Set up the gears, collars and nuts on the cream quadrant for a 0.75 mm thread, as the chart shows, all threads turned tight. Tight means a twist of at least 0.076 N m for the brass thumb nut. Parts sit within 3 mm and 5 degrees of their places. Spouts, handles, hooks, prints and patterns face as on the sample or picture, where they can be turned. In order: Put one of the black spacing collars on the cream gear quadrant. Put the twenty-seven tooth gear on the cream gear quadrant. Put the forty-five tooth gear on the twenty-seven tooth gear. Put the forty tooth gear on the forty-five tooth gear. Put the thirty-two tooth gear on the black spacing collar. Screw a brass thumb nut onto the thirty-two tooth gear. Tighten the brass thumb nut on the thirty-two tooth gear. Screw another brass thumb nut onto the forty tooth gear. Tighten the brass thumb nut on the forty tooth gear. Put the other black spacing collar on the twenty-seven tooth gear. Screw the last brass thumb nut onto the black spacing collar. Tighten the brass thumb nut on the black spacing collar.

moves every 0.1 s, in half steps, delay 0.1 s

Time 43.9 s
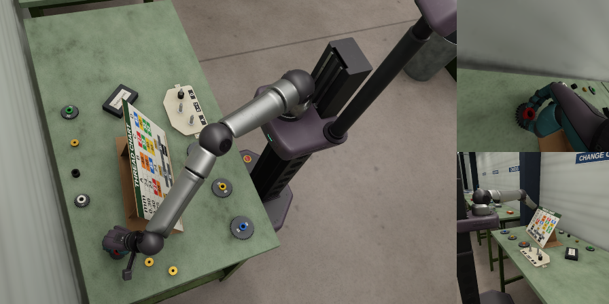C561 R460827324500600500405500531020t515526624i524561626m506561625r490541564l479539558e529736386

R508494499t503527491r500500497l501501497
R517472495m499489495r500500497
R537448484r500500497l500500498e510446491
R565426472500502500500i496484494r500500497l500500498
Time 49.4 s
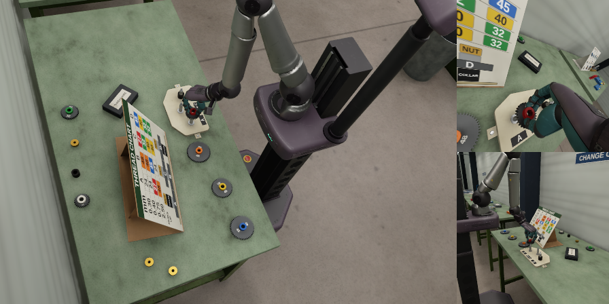C561 R516808457500600500411500546019t515527624i525561626m507560625r490543556l478542551e542669458

R502524500t505526491i495482493m499491496
R502526500
R502530502
R502536500
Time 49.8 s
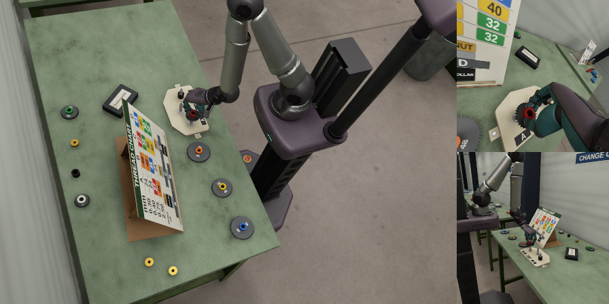C561 R516812457500600500413500549019t517527624i523561626m507560625r490543556l478542551e537674458

R504540501
R504540501
R504534501t502526491
R504528501
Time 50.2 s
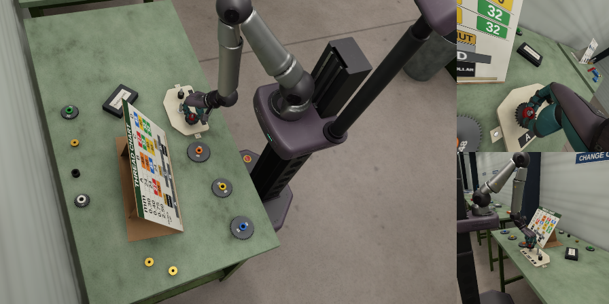C561 R516818457500600500413500549019t517527624i523562626m507560625r490543556l478542551e530682460

R504524501
R502520498
R502514498t501526491i498482493
hold
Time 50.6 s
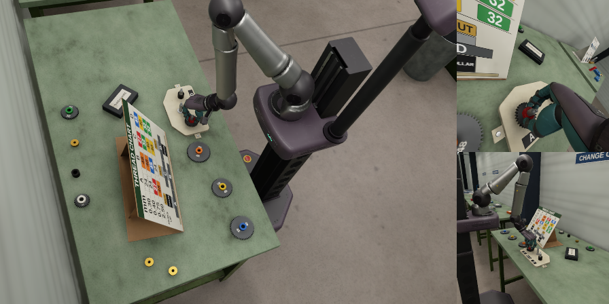C561 R516822457500600500413500549019t517527624i523562626m507560625r490543556l478542551e527686461

hold
hold
R504498501
hold
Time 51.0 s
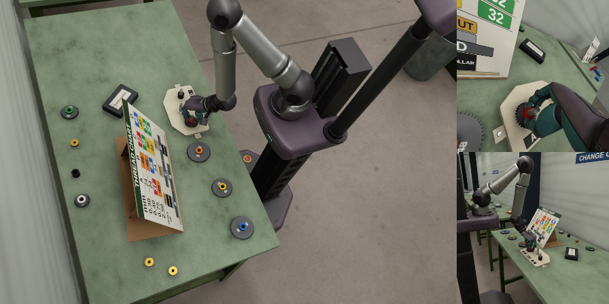C561 R516823457500600500413500549019t515527624i525561626m507560625r490543556l478542551e527687461

Rt502513497i497491497m500495498
Rt500499500i500499500m500499500
R502496500t500498500i500502500m500502500
Rt500496500i500504500m500504500
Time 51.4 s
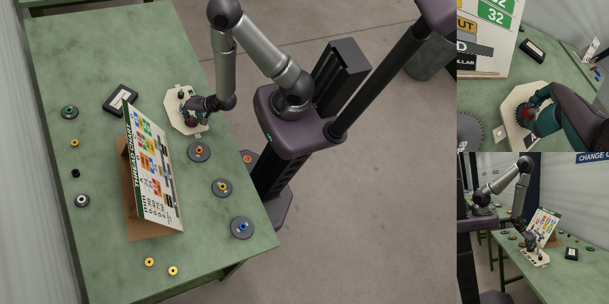C561 R516823457500600500413500549022t515525625i525563626m507561626r490543556l478542551e527686461

Rt500492499i500511499m500510499r500499502l500499501
Rt500494500i499510499m500510500r500500504l501498505
Rt500499500i499506499m500506500r500499504l501499504
R502500500t500502500i499500500r500497504l501498504
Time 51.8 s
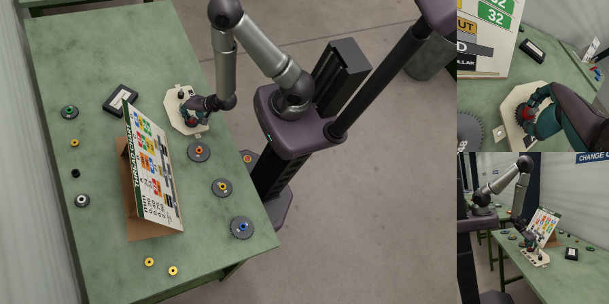C561 R516823457500600500413500549038t515519624i524573625m507572625r490543559l478540554e527686461

R502496500t500496500i500505500m500507500r500497504l500499504
R502476500i500506500r500499504e520476501
R502452500r500501503l500501503
R502422498r500500502l501500502
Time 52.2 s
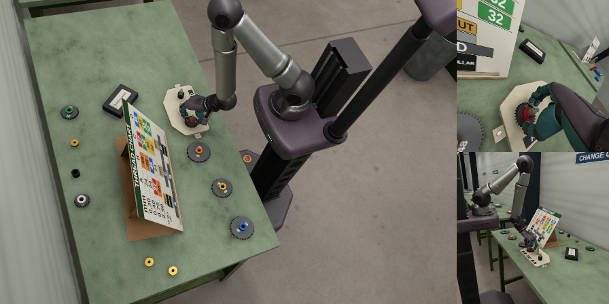C561 R516821457501600500413501549047t515516624i524578625m507578625r490540564l478539558e529683461

R503408492r500500502
R507416473500490500500
R508440451500478500500
R511468425500464500500
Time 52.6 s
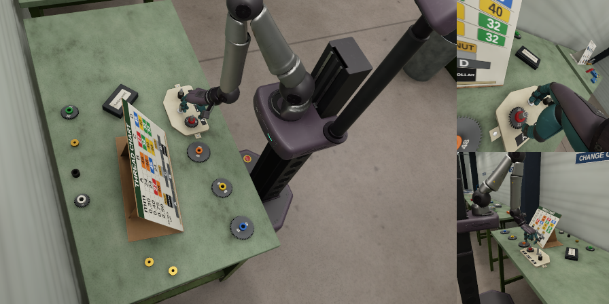C561 R516808455500600500412500547049t515515624i524579625m507579625r490540566l479539560e543668455

R512490407500456500500
R514502393500452500500
R519508388500452500500e474516463
R528510381498452500500
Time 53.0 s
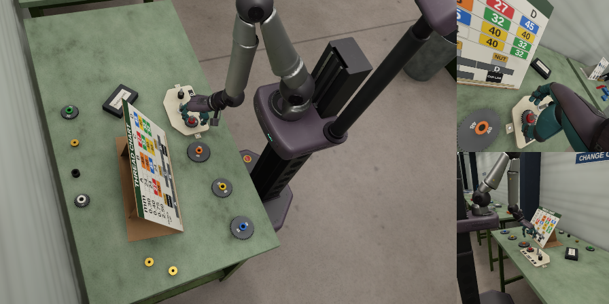C561 R518806440500600500403500525049t515515624i524579625m507579625r490540566l479539560e542668449

R537510378498452500500
R544510386498456500500
R546510396500458502500
R545508410500458502500
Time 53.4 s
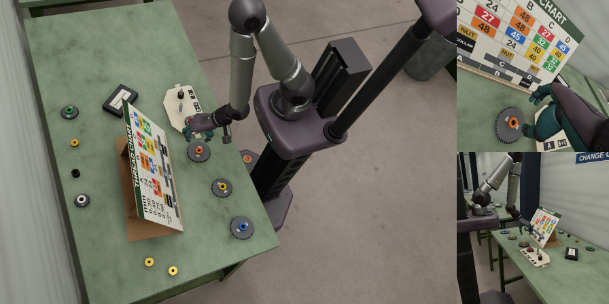C561 R524807420501600500400501499049t515515624i524579625m507579625r490540566l479539560e538671440

R544508418498454500500
R543506422498452500500
R545506422498452500500e487518467
R550506419500452500500e488518463
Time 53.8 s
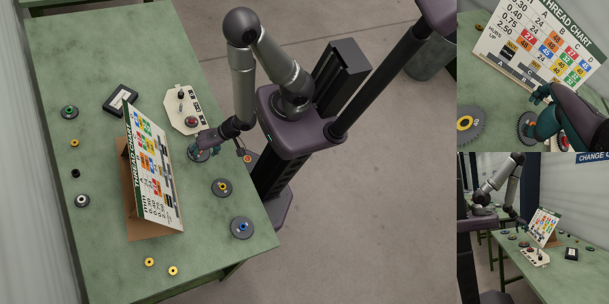C561 R531809407500600500404500474049t515515624i524579625m507579625r490540566l479539560e535674433

R552508418500452500500e491520458
R555508416498450500500e494518450
R559508415498450500500e497518445
R561508413498450500500e501516443
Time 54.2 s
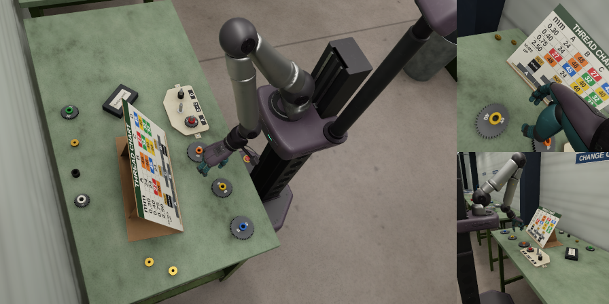C561 R539810393500600500415500448049t515515624i524579625m507579625r490540566l479539560e534677425

R564508411500452500500e504518442
R564510411500452500500e508516440
R564508411500452500500
R564508411498452500500
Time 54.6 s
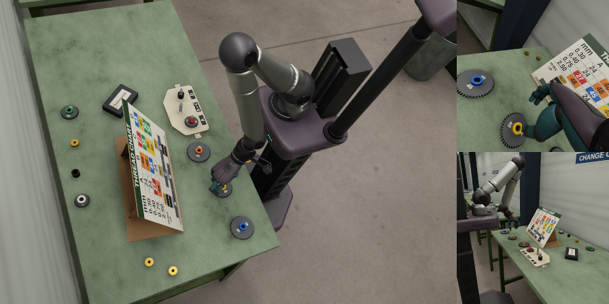C561 R549812378500600501432500427049t515515624i524579625m507579625r490540566l479539560e535680415

R566508412498452500500
R566508412498452500500
R564508411498450500500
R558508419500452500500
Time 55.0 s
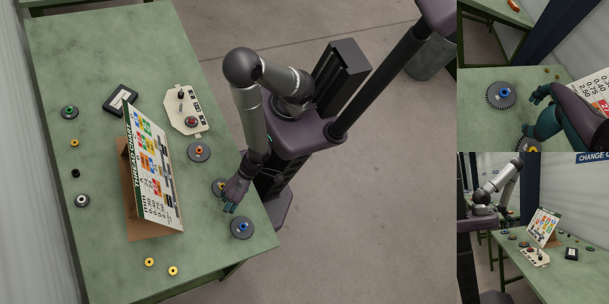C561 R559813363500600500454500411049t515515624i524579625m507579625r490540566l479539560e539682405

R550512429500454500500
R539520448500468500500
R528530466
R515526482
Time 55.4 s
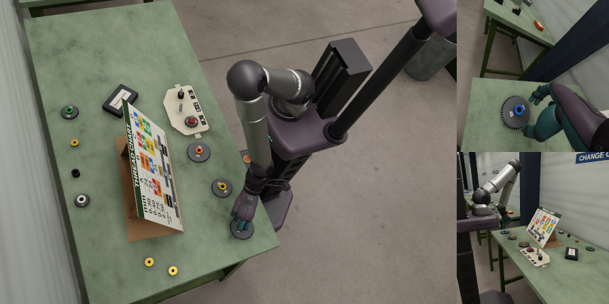C561 R567816351500600501476500403049t515515624i524579625m507579625r490540566l479539560e540685398

hold
hold
R502498502498500500500
R502498502
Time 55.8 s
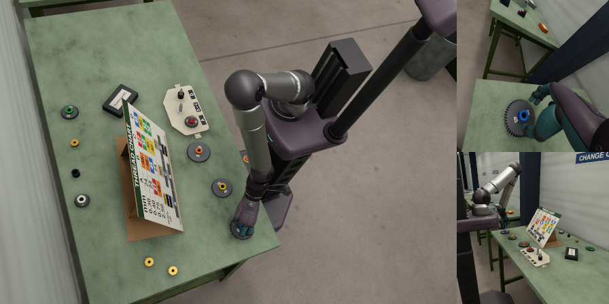C561 R568819350500600500478500403049t515515624i524579625m507579625r490540566l479539560e540687397

hold
hold
R500516502t500505500i500495500m499495500
R500532502e478540488
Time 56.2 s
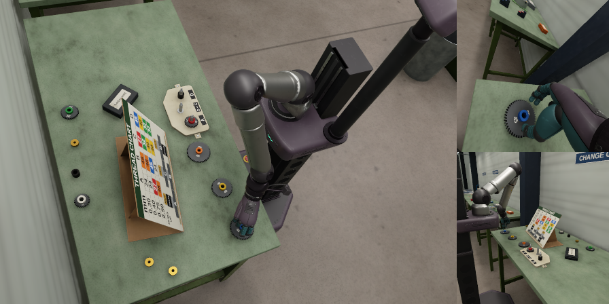C561 R569819350500600500478500403047t515516624i524578625m507578625r490540566l479539560e539688397

R498544500t500505500i500495500m500495500
R500542500t500504500i500495500m500495500
R500530502t500504500i500495500m500495500
R502518502i500495500m500495500
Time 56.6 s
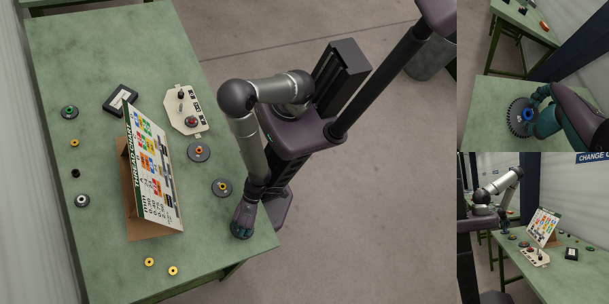C561 R568826349500600500478500403034t515522624i524571625m506571625r490540566l479539560e535696394

Rt500504500i500495500m500495500
R502504502t500504500i500495500m500495500
R502504502t500504500i500495500m500495500
R502506502t500504500i500495500m500495500
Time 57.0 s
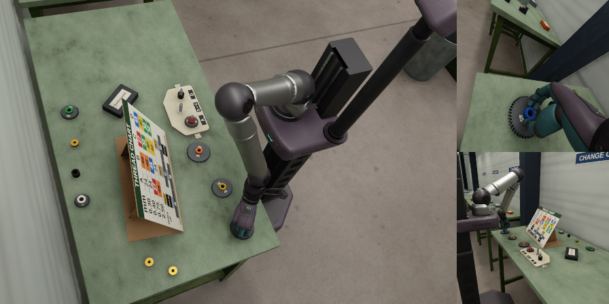C561 R568827349500600500478500403024t515526624i524565625m506565625r490540566l479539560e535697393

Rt500499500i500495500m500495500
Rt500501500i500499500m500499500
Rt501512497i499496498m500495498r500500499l500501499
Rt502524493i498491497m500491496r500500497l500500497
Rt503531488i498487495m499487493l501500497
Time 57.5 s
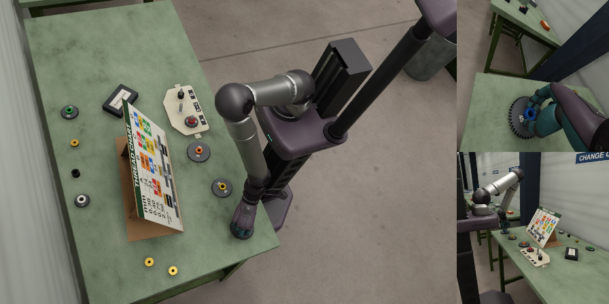C561 R568828349500600500478500403021t515526624i524562625m506562625r490540566l479539559e535698393

Rt503529489r500500497l501500497
R499488504t503529489i498487495m499486494r500500497l501501497
R499464504r500500497
R489442516500506500500r500500497l500500498
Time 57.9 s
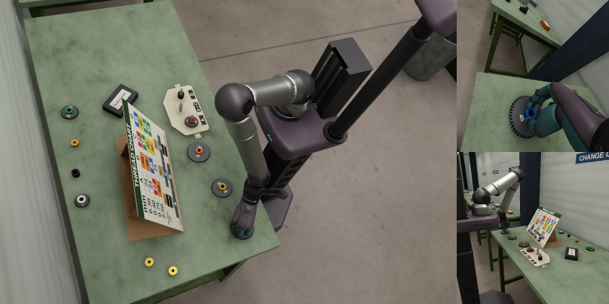C561 R568827349500600500478500403018t515529624i525561625m505562625r490540561l479540555e535696394

R473434540500516500500r500500497l500500498
R450440569500530500500
R430458594500540500500
R417470606500546500500t503528490m500485493r500501498l500501499e473470591
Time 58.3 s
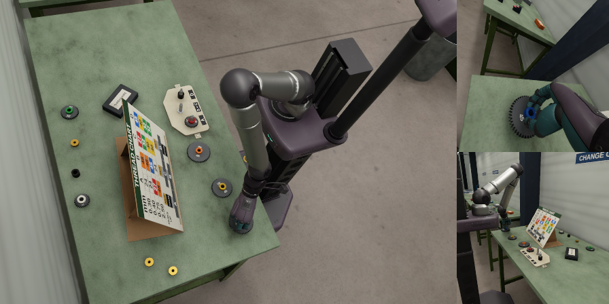C561 R563818356500600500468500405018t515529624i525561625m505562625r490540558l479540553e536686404

R414478613500548500500e470478594
R412480615500548500500
R413482617500550500500i497487495r499501499l500501499
R415482618500550500500
